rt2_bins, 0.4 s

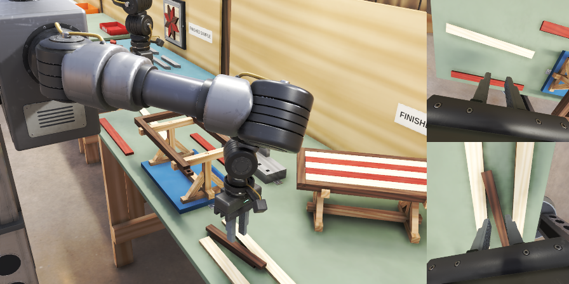R 381 -358 59, 0 0 -100, -98 -21 0, 28. L 440 389 204, -1 0 -100, 1 -100 0, 28. Base. Camera -66 -1016 714, 44 77 -46, 87 -49 1

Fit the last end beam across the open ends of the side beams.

0 126 137 103 128 128 128 190 128 128 128 128 128 128 190 128 128 128
